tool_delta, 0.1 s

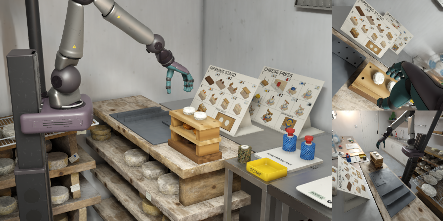R 48 485 1846, 0 100 0, 87 0 49, 67, tips 15 5 125, 21 88 126, 3 88 126, -13 88 122, -28 90 109. Base. Camera 768, 0 30 95, 100 0 0

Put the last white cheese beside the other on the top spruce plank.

done
